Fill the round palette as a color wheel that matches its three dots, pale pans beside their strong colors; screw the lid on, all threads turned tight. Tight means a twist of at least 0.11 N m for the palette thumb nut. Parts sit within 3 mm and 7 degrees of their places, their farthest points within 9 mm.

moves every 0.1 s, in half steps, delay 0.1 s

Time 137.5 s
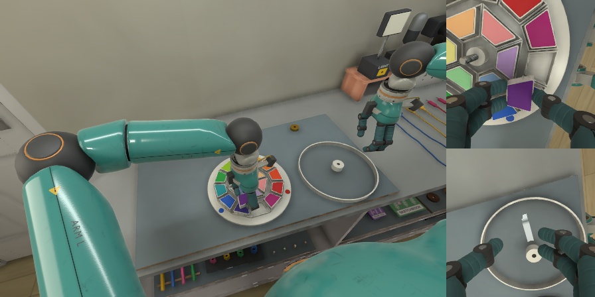C548 R593620357501600499502499400042t500470646i512529647m488529647e653556314 L507632319500600500530500405027t500522645i512477646m488477646e437557300

L533506489501514498500e524504515
L511504495e506504505
L501502498498500499500
L500500500498500499500
hold
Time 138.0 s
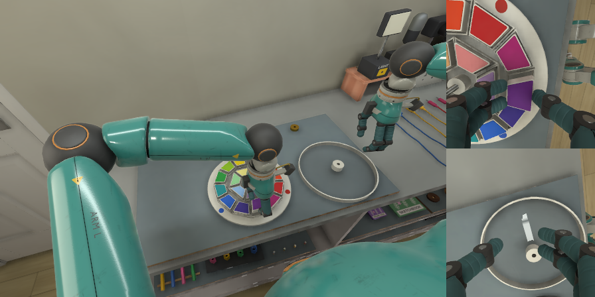C548 R593620357501600499502499400042t500470646i512529647m488529647e653556314 L511633318500600500523500403027t500522645i512477646m488477646e440558302

hold
hold
L500508500
L500516500
L500520500
L500520500
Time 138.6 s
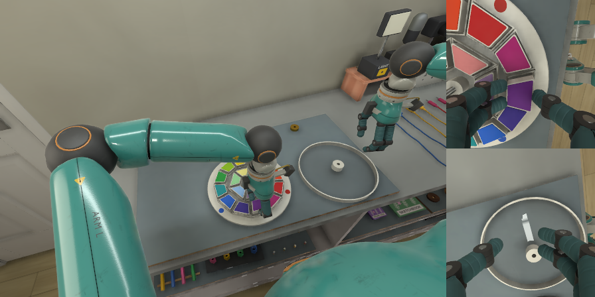C548 R593620357501600499502499400042t500470646i512529647m488529647e653556314 L511636318501600500524500403027t500522645i512477646m488477646e440559302

L500516500
L500510500
hold
L500500500
hold
hold
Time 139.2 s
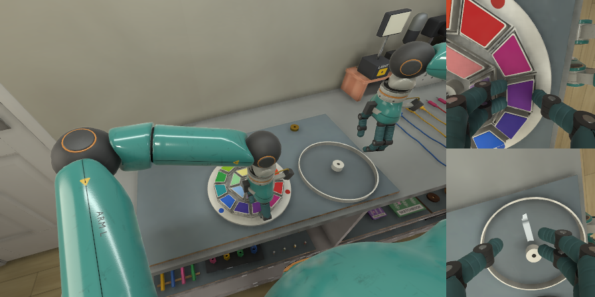C548 R593620357501600499502499400042t500470646i512529647m488529647e653556314 L511638318501600500524500403028t500522645i512477646m488477646e440561303

Lt500496498i500503499m500503499
Lt500501500i500501500m500501500
Lt500502500i500498500m500499500
Lt500502500i500497500m500497500
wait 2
R498502499t500501500i500499500 L500498500
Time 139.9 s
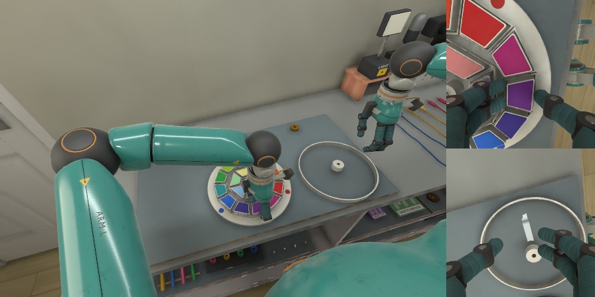C548 R593620357501600499502499400042t500470646i512529647m488529647e653556314 L512638318501600500523500403032t500524645i512475646m488475646e440561303

R496506499 L500492500
R480518493 L492478497
R460532484 L479458492t500502500i500501500m500501500
R443542476 L451442482t500505500i500497500m500497500
R435546473 L419432471t500505500e431458435
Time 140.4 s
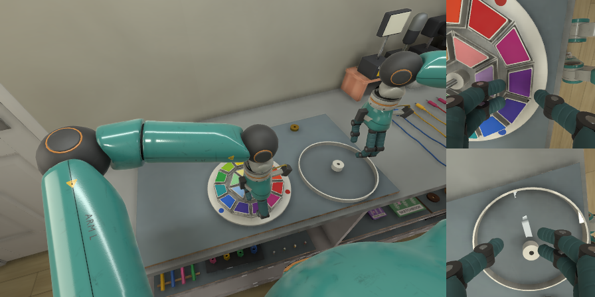C548 R585626354501600500502499400040t500471646i512528647m488529647e650559320 L506629316501600500524500403035t500526645i512474646m488474646e435556298

R443538476 L395440464e408466412
R465522484 L383458460e404480397
R483510493 L376478457499500502500
L374492456
L376498457
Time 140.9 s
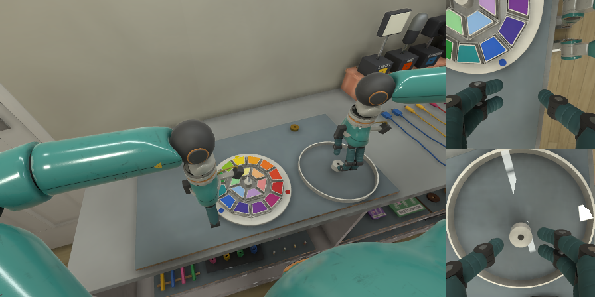C548 R576632350501600500502500400040t500471646i512528647m488529647e646564327 L475619306501600501523500403041t500530645i512471646m488471646e409552270

L376500457e444510366
L377500458e459508365
L377500458e474512368
L385500461e486512379
L400500465
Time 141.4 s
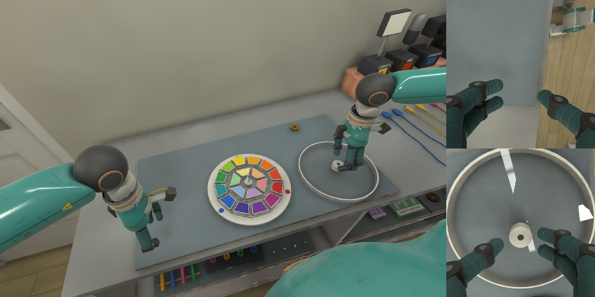C548 R576632350501600500502499400040t500471646i512528647m488529647e646564327 L443620295501600500524500403041t500530645i512471646m488471646e399556234

L429500476500502503500
L461500486
L484500496499500502500
hold
hold
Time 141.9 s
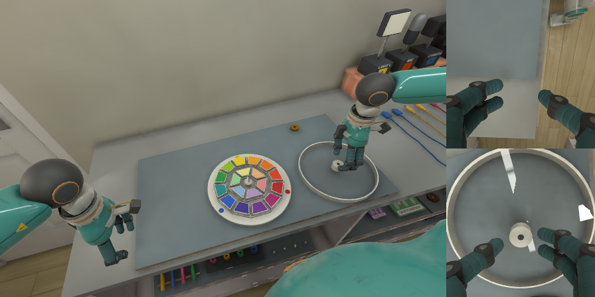C548 R576632350501600500502500400040t500471646i512528647m488529647e646564327 L432620292500600500523500403041t500530645i512471646m488471646e399557224

L500500500
hold
R500504500
R500514503e499498502
R499522504e496500505
R498524503499500502500
R500522500t500503499i500498500m500497499
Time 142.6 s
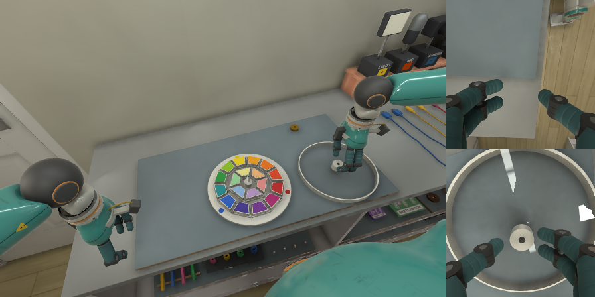C548 R576635351501600500502500400040t500471646i512528647m488529647e645564328 L432619292500600500523500403041t500530645i512471646m488471646e399556224

R500516500t500507498i500495499m500494498
R500508500t500505500i500495500m500494500
Rt500504500i500495500
Rt500503501i500496501m500497501
Rt500504500i500495500m500495500
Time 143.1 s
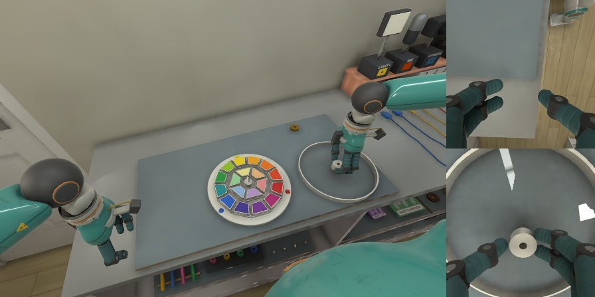C548 R576638351500600499502499400028t500477645i512522647m488523647e645565328 L432620292500600500523500403041t500530645i512471646m488471646e399556224

Rt500504500i500495500m500499500
Rt500505500i500499500
Rt500505498i500496498m500495498
Rt500513495i500489496m500487496
Rt500515493i500486495m500485495
hold
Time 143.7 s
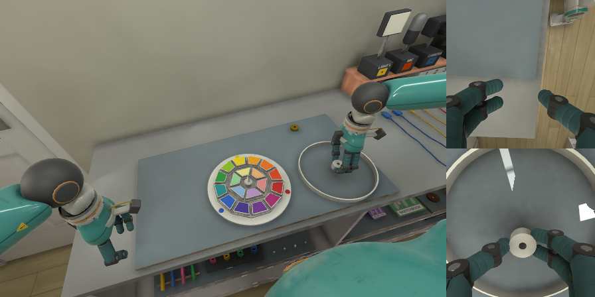C548 R576638351500600499502499400022t500481645i512519646m488521646e645565328 L432620292500600500523500403041t500530645i512471646m488471646e399556224

R497496498t500515494
R491492499
R474476496
R451456492
R428438487
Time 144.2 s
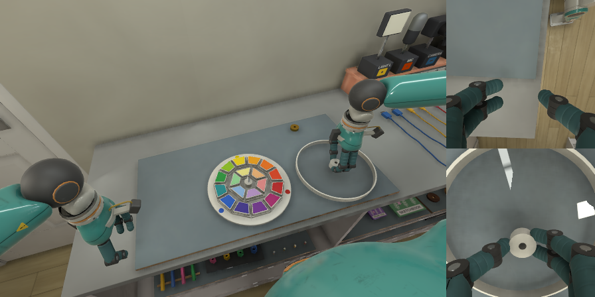C548 R571633350500600499502499400022t500481645i512519646m488520646e642565332 L432619292500600500523500403041t500530645i512471646m488471646e399556224

R415428485t500516494i500487496m500486496
R406434484t500518492i500485495m500484494e416500562
R403452484t500521491i500483494m500482494e408498559
R404472483t500522490m500481493e403502553
R406488484e403506546
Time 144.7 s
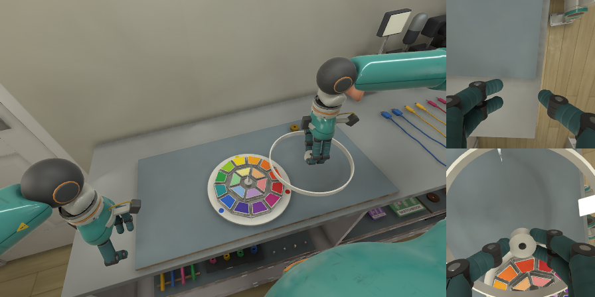C548 R543618346501600499502499400021t500481645i512518646m488520646e620566347 L432619292500600500523500403041t500530645i512471646m488471646e399557224

R406496484e401506537
R403500484e402506530
R404506483
R404512483
R410516484
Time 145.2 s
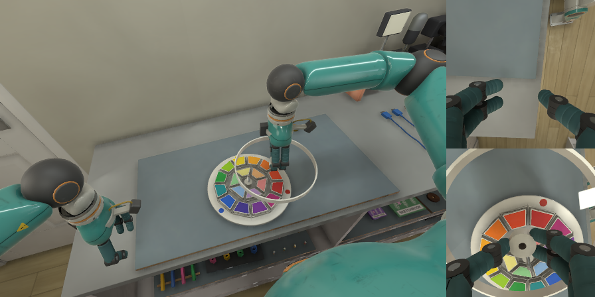C548 R520620342501600499502499400021t500481645i512518646m488520646e593569355 L432620292500600500523500403041t500530645i512471646m488471646e399557224

R421522487
R443518491
R467512494
R484506498
hold
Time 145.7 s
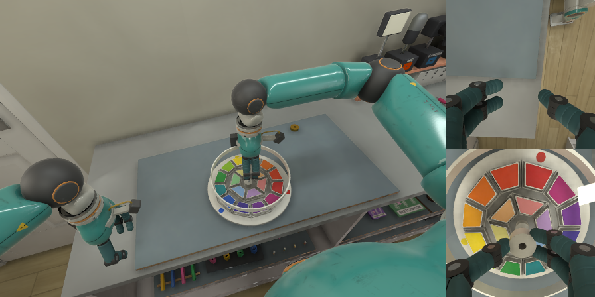C548 R506624340500600499502499400021t500481645i512518646m488520646e579572356 L432620292500600500523500403041t500530645i512471646m488471646e399557224

hold
hold
R501502498
R500506497
R498508499498500499500
R500508500
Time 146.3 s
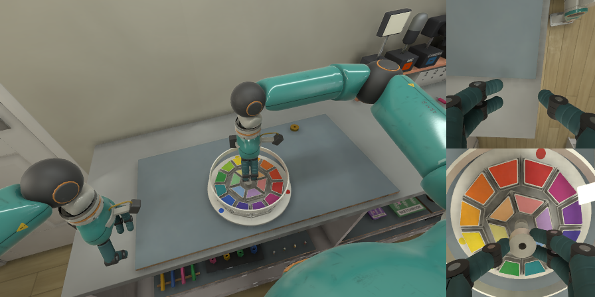C548 R506625340500600499502499400021t500481645i512518646m488520646e578572356 L432620292500600500523500403041t500530645i512471646m488471646e399557224

R500506500
R500506500
R500506500
R500504500
R500502500
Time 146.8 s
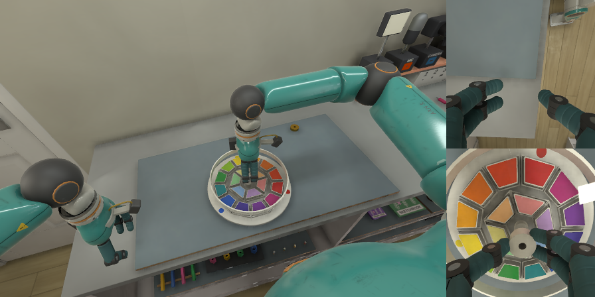C548 R506627340501600499502499400021t500481645i512518646m488520646e578573356 L432620292500600500523500403041t500530645i512471646m488471646e399557224

hold
hold
hold
R501508498
R501518498e504504501
R500526500e504508501
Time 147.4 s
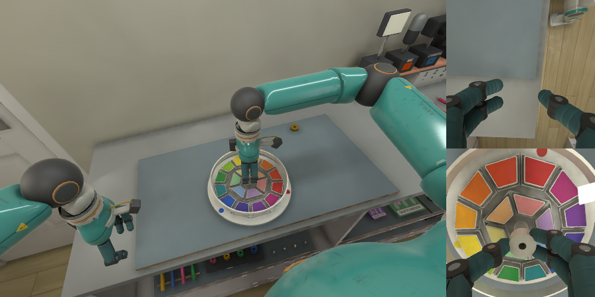C548 R506629340501600499502499400021t500481645i512518646m488520646e579574356 L432619292500600500523500403041t500530645i512471646m488471646e399557224

R500526500e500510500
R500520500
R500510500
R500502500499500502500
hold
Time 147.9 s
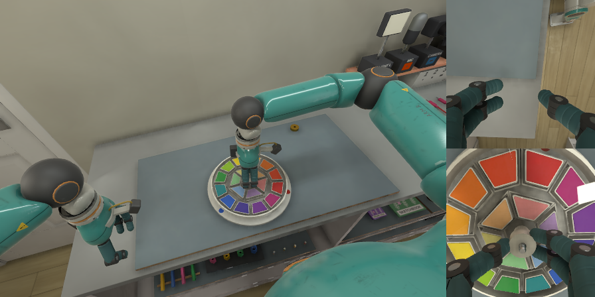C548 R506634340500600498502498400021t500481645i512518646m488520646e579576356 L432620292500600500523500403041t500530645i512471646m488471646e399556224

hold
R500500500t500511496i500491497m500491497
Rt500500501i500499500m500499500
Rt500499500i500501500m500501500
Rt500498500i500503500m500503500
R500502500t500497499i500504500m500504500
hold
Rt500498500i500503500
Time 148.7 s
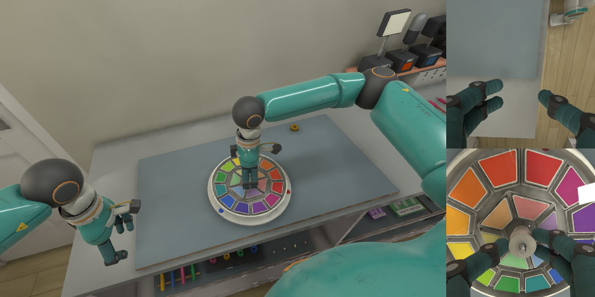C548 R506634340500600498502498400030t500477645i512523647m488525647e579576356 L432620292500600500523500403041t500530645i512471646m488471646e399556224

Rt500498500
R500492500t500498501
R500480500503500500500i500501500
R503466502
R509456509t500499500
R523464529500502500500t500496500i500503500m500503500
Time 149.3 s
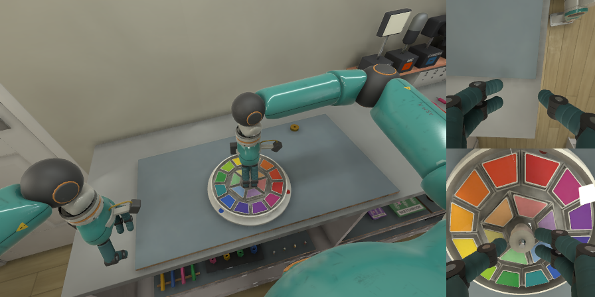C548 R507628340500600500502500400033t500475646i512525647m488525647e580573356 L432620292500600500523500403041t500530645i512471646m488471646e399556224

R542484555500504500500
R561504579500504500500i500503500
R574514595500506500500e581504497
R583520604500506500500e582504492
R583524607501506498500e574506489
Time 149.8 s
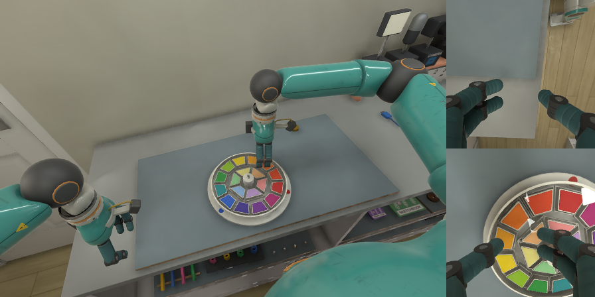C548 R521627359500600499498499400040t500471646i512528647m488528647e598573355 L432620292500600500523500403041t500530645i512471646m488471646e399557224

R582526606501506498500e560508489
R582528606500506500500e550510489
R582526606502506501500e543506489
R581522603503506500500
R572518591501506498500
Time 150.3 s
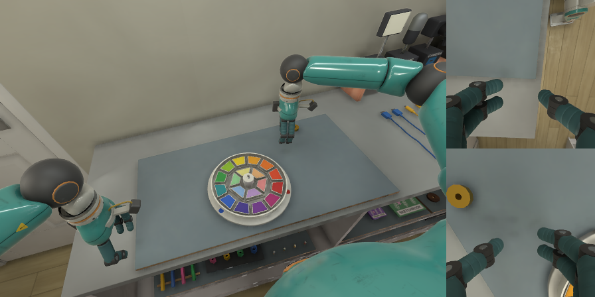C548 R544634387500600499493499400040t500471646i512528647m488528647e611575352 L432619292500600501523501403041t500530645i512471646m488471646e399556224

R557516571501504498500
R538510547
R518504523
R504500508
hold
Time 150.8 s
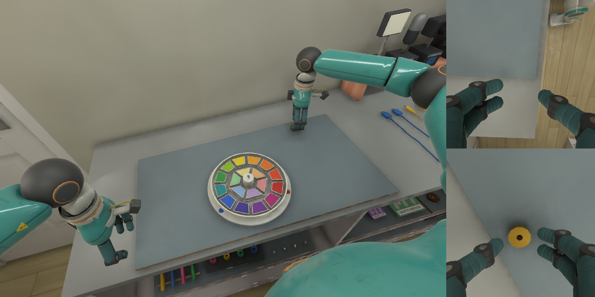C548 R556637401501600499490500400040t500471646i512528647m488528647e612577352 L432620292500600500523500403041t500530645i512471646m488471646e399556224

hold
R498500499500502500500
hold
hold
R500508503
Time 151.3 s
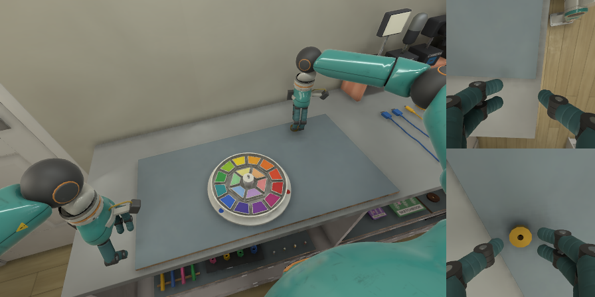C548 R556637401501600500489500401040t500471646i512528647m488528647e611577352 L432620292500600500523500403041t500530645i512471646m488471646e399556224

R499518504
R499524504
R499522502t500501500m500499500
R500518500t500504499i500497499m500496499
R501510498t500504500i500496500m500496500
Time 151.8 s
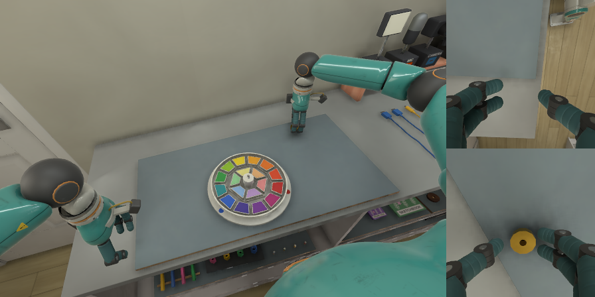C548 R555642401501600499489500401039t500472646i512528647m488527647e611579352 L432620292500600500523500403041t500530645i512471646m488471646e399556224

R500504500t500505500i500495500m500495500
Rt500504500i500496500m500496500
Rt500505500i500495500m500495500
Rt500505500i500495500m500495500
Rt500505500m500495500
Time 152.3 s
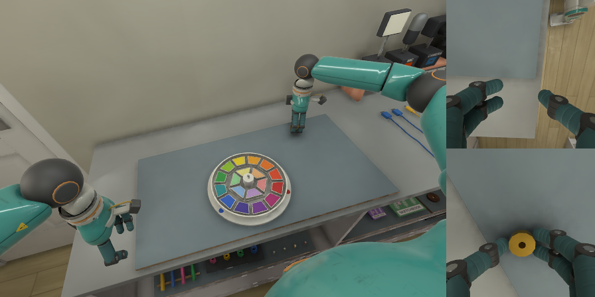C548 R556642401501600500489500401026t500478646i512521646m488521647e611579352 L432620292500600500523500403041t500530645i512471646m488471646e399556224

Rt500499500i500495500m500500499
Rt500503499i500498500m500497499
Rt500508497i500495498m500493498
Rt500513495i500493497m500491497
R498500499t500510497i500495498m500493498
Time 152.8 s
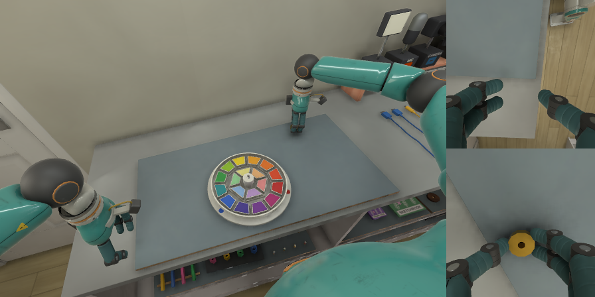C548 R555642401501600500489500401023t500479645i512519646m488520646e611579352 L432620292500600500523500403041t500530645i512471646m488471646e399556224

R495498494500494500500i500495498m500492498
R487494483500488500500i500494498
R469482461500470500500
R449470434500452500500e497482500
R433456412500438500500e488476503
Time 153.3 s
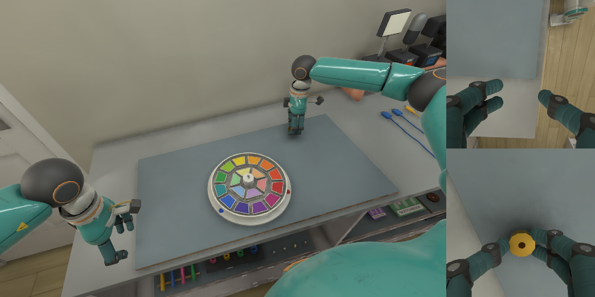C548 R547638391501600500517500401023t500480645i512519646m488520647e611577352 L432620292500600500523500403041t500530645i512471646m488471646e399556224

R424448401500430500500t500510496i500493498m500491497e479476505
R419444397499424502500t500512496i500492498m500490497
R419448397499424502500t500513495i500491497m500489496
R419460397500424500500
R419470397500424500500
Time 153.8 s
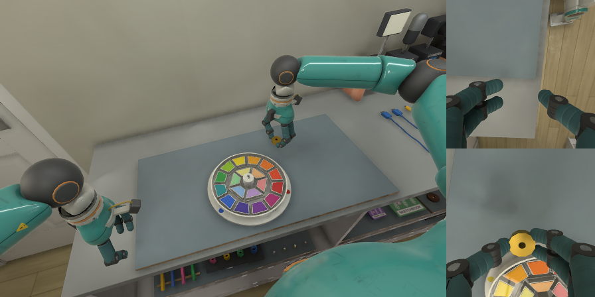C548 R527626366500600501572500430022t500480645i512519646m488520646e600573355 L432620292500600500523500403041t500530645i512471646m488471646e399556224

R419484397498426499500e423492508
R422494399498428499500e418494505
R433502412500436500500
R447508430500448500500
R466508458499468502500
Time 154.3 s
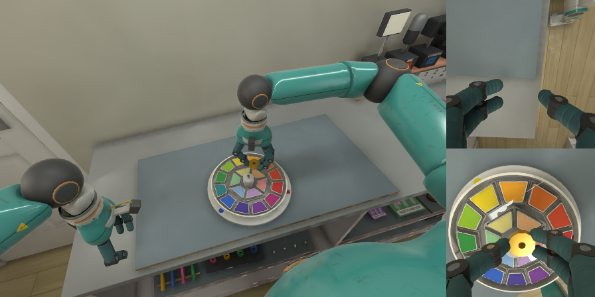C548 R508624342501600501599499485022t500480645i512519646m488520646e580573356 L432620292500600500523500403041t500530645i512471646m488471646e399556224

R484508481499486502500
R496504495
R498502499
hold
R500500500
hold
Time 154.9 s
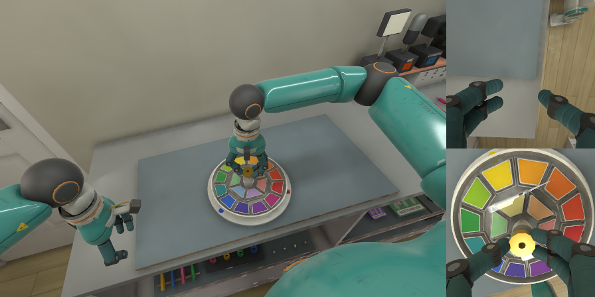C548 R505625340500600501600500491022t500480645i512519646m488520646e578574356 L432620292500600500523500403041t500530645i512471646m488471646e399556224

R500502500498500499500
R500506500498500496500
R501508498
R500508500
R500510500
R500510500
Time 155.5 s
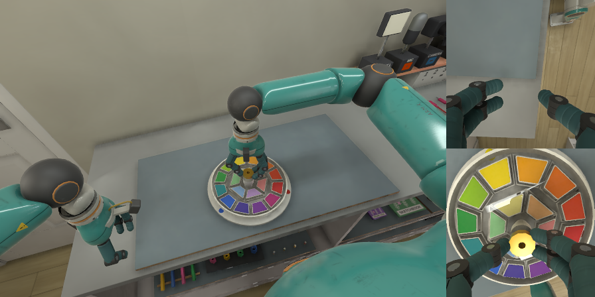C548 R505627339502600500600498491022t500480645i512519646m488520646e577575356 L432620292500600500523500403041t500530645i512471646m488471646e399556224

R500508500
R500504500
R500502500
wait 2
R500502500498526499500i500491497
R500502500498554499500i500490497m500489497
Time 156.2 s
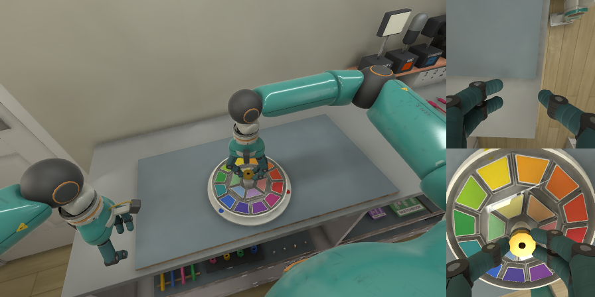C548 R506628340502600500599498489022t500480645i512519646m488520646e577575356 L432620292500600500523500403041t500530645i512471646m488471646e399556224

R499502502500582500500t500513495e504496501
R500502503500604500500
R502502501500614500500
R502502501498614499500e507492500
R502502501498614499500
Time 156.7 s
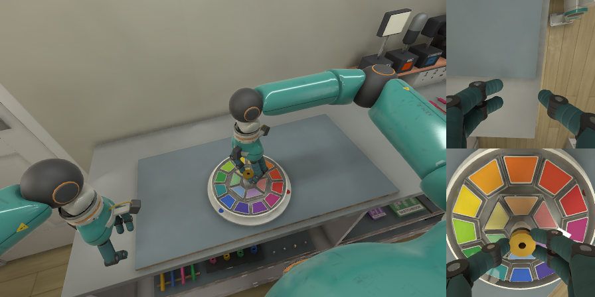C548 R506629340501600498557498418022t500480645i512519646m488520646e578574356 L432620292500600500523500403041t500530645i512471646m488471646e399557224

R502502501500616500500
R502502501500616500500
R502502501498614499500e506488499
R500502500498614499500
R500502500500614500500
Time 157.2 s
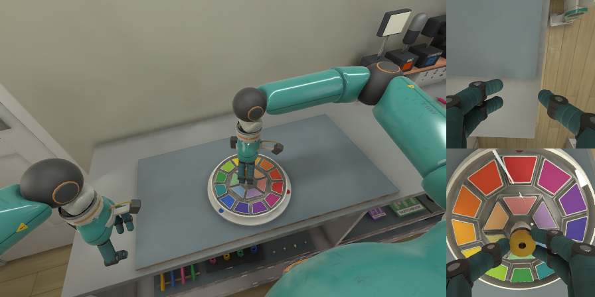C548 R506628340499600498456498410022t500481645i512519646m488520647e580572356 L432619292500600501523501403041t500530645i512471646m488471646e399556224

R500502500500614500500
R500502500500614500500
R500502500500616500500e503490500
R500502500500616500500
R500502500498614499500
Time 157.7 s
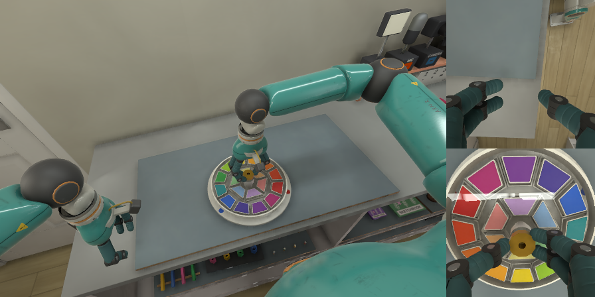C548 R507629340497600501400497494022t500480645i512519646m488520647e581570356 L432620291500600500523500403041t500530645i512471646m488471646e399556224

R500502500498614499500e498488499
R498502499500616500500
R498502499500616500500
R500502500500614500500
R500502500498614499500e494488498
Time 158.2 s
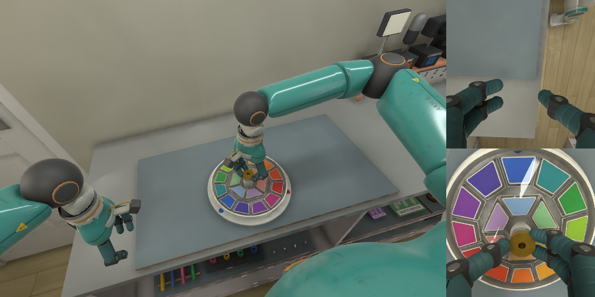C548 R506629339499600503455497589022t500480645i512519646m488520647e579568355 L432620292500600500523500403041t500530645i512471646m488471646e399556224

R498502499498614499500
R497502500500614500500
R499502502500614500500
R499502502498612499500
R499502502498594499500e498492499
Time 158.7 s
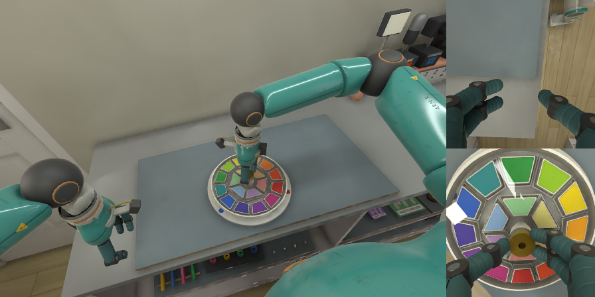C548 R506629339501600502546497589022t500480645i512519646m488520647e577566355 L432619291500600500523500403041t500530645i512471646m488471646e399557224

R500502500500570500500
R500502500500540500500
hold
hold
hold
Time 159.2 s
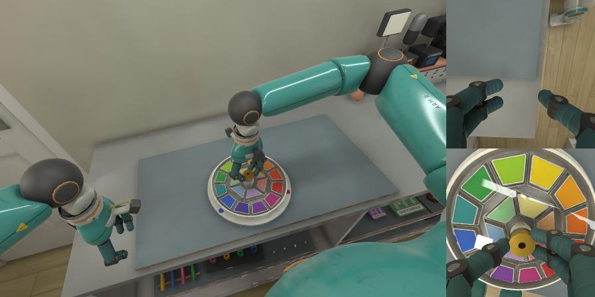C548 R506629339502600501579497561024t500479645i512519646m488520647e577565355 L432620292500600500523500403041t500530645i512471646m488471646e399556224

Rt500507498i500495498m500494498
Rt500499500i500499500m500499500
Rt500498500i500502500m500502500
Rt500497500i500503500m500503500
Rt500497500i500504500m500504500
Rt500497500i500504500m500504500
hold
Rt500498500i500502500
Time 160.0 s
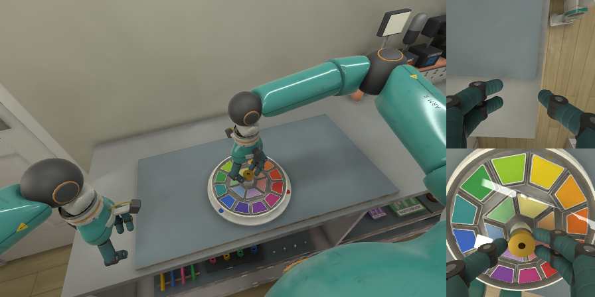C548 R506629339502600501579497561032t500475645i512524646m488525647e577565355 L432620292500600500523500403041t500530645i512471646m488471646e399556224

R500500500500486500500i500502500
R500500500500460500500
R501500498502430501500
R501500498502404501500e504500501
R502500501500390500500
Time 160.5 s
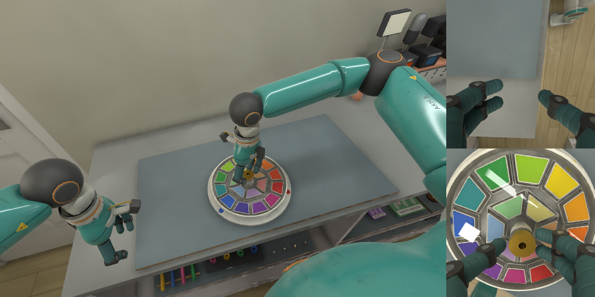C548 R506629339501600503542497591035t500474645i512525646m488526647e577566355 L432620292500600500523500403041t500530645i512471646m488471646e399556224

R502498501500384500500
R503500500500382500500
R503500502500382500500e509504501
R502500501500382500500
R502500501502382501500
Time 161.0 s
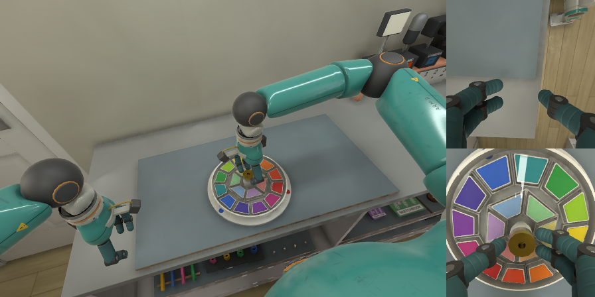C548 R506629339499600502440498580035t500474645i512525646m488526647e579568355 L432619292500600500523500403041t500530645i512471646m488471646e399556224

R500500503502382501500
R500500503500384500500e506510502
R500500503500384500500
R499500502500382500500e502508501
R499500502500382500500
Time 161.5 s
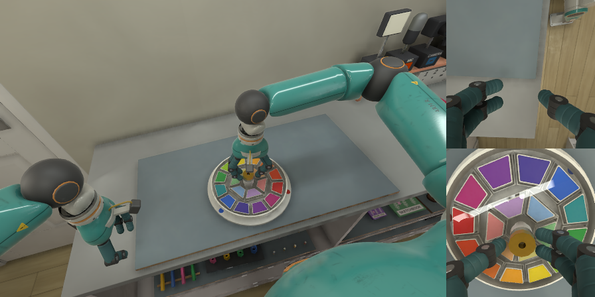C548 R506629340498600500404498474035t500474645i512525646m488526647e581571356 L432620292500600500523500403041t500530645i512471646m488471646e399557224

R499500502502382501500e500504500
R499500502502382501500
R497500500502382501500
R497502500500382500500
R497500500500382500500e493502500
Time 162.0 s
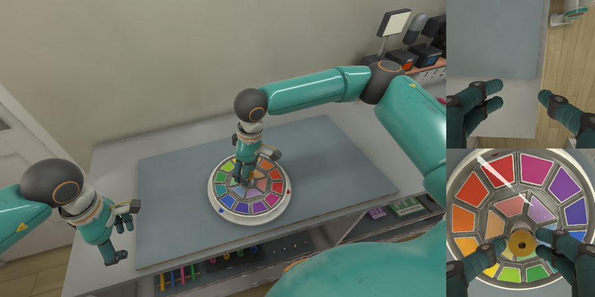C548 R506629340499600497479497402035t500474645i512525646m488526647e580574356 L432620292500600500523500403041t500530645i512471646m488471646e399556224

R498500499502382501500
R498500499502382501500
R498500499502382501500
R498500499502384501500e493502500
R498500499500396500500
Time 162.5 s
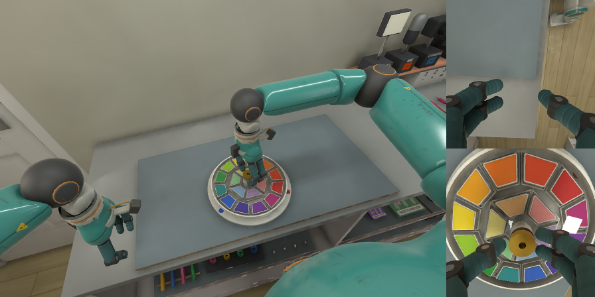C548 R506629340501600498569498427035t500474645i512526646m488526647e578575356 L432620292500600500523500403041t500530645i512471646m488471646e399556224

R498500499501414498500
R498500499500444500500t500504500i500496500m500495500
R501500498500474500500
Rt500504500i500496500m500495500
R500500500t500504500i500496500m500495500
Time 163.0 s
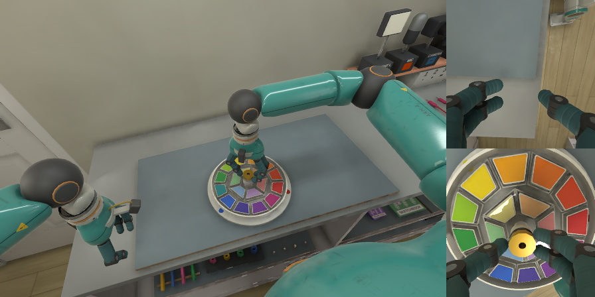C548 R506629340502600499593497464027t500478645i512522646m488521647e577575356 L432619292500600500523500403041t500530645i512471646m488471646e399557224

Rt500504500i500496500m500495500
Rt500499500i500501500m500495500
Rt500504499i500496499m500496499
Rt500509497i500492498m500493497
Rt500510497
Ri500493498m500493497
R500500500500514500500t500509497i500492498m500492498
R499500502500540500500
R500500503500570500500t500510497e503492500
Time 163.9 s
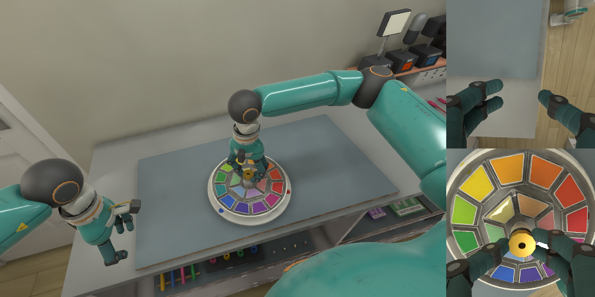C548 R506629340502600498588497452022t500480645i512521647m488519647e577575356 L432620292500600500523500403041t500530645i512471646m488471646e399557224

R500500503500596500500
R502500501500612500500t500511496i500490497m500490496
R502500501500616500500t500512495i500488496m500488496e507494500
R502500501500618500500t500513495
R502500501500618500500
